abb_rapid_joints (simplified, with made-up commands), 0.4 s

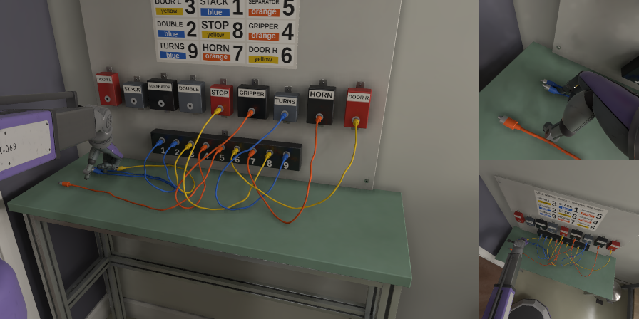R joints -31 77 181 12 -49 19, 645 425 825, -31 27 -91, 94 25 -24, 43, tips 15 5 121, 15 91 122, 6 36 86, -9 31 79, -18 32 70. Torso joints 684. Base. Camera -23 -525 1367, 76 49 -42, 53 -85 -1
MoveAbsJ [-30.5,76.6,181.4,11.9,-49.3,19.0], v10, fine, tool0;
g_MoveTo 43.5;
Set_thumb [15.3,5.1,121.1];
Set_index [15.0,91.2,121.7];
Set_middle [5.9,36.1,86.5];
Set_ring [-8.8,31.0,78.5];
Set_little [-18.1,31.9,70.0];
Set_torso [684.2];
Set_base [0.0,0.0,0.0];

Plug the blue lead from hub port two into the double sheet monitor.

MoveAbsJ [-32.3,76.2,162.8,11.0,-48.7,21.1], v200, fine, tool0;
g_MoveTo 42.9;
Set_thumb [15.8,5.3,120.4];
Set_index [15.2,90.7,122.0];
Set_middle [6.0,36.0,86.5];
Set_ring [-8.7,30.8,77.3];
Set_little [-17.9,32.2,70.6];
Set_base [0.0,0.1,0.0];
